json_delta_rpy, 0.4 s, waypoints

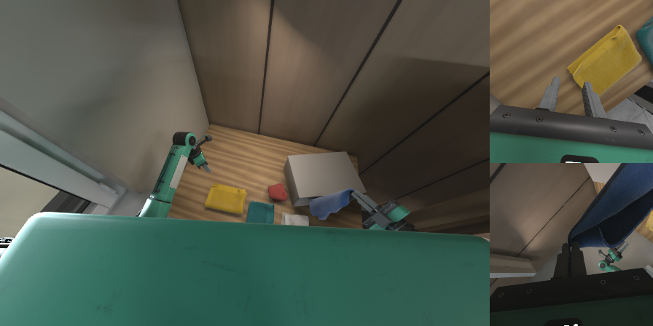R 347 -371 1170, 85 49 -22, -44 40 -81, 2. L 538 222 978, -3 -26 -97, -84 -51 16, 36. Base. Head 3 58. Camera 122 3 1702, 53 3 -85, 5 -100 0

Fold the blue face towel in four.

{"right": {"position": {"x": 0.0, "y": -0.1, "z": 0.1}, "rotation": {"roll": 0.0, "pitch": -0.1, "yaw": -0.1}, "grip": 0.00}, "left": {"position": {"x": -0.1, "y": 0.0, "z": 0.1}}, "head": {"pan": -0.2, "tilt": 0.0}}
